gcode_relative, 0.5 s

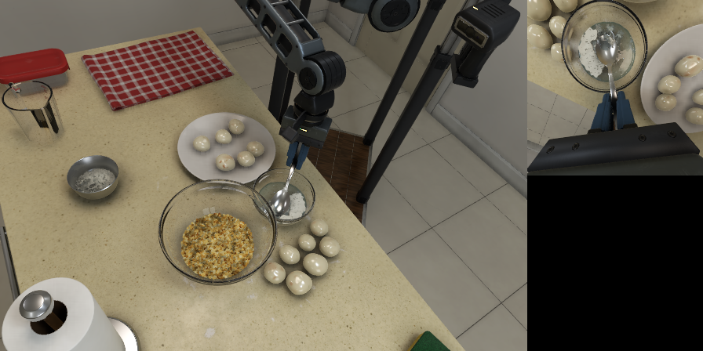R 697 -121 82, 12 -1 -99, -11 -99 0, 12. Camera 1264 -128 717, -62 -6 -78, -24 96 12

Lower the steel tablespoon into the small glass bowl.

G91 G1 X0.0 Y0.3 Z-3.7 A-0.1 B-0.5 C0.1 S0.0
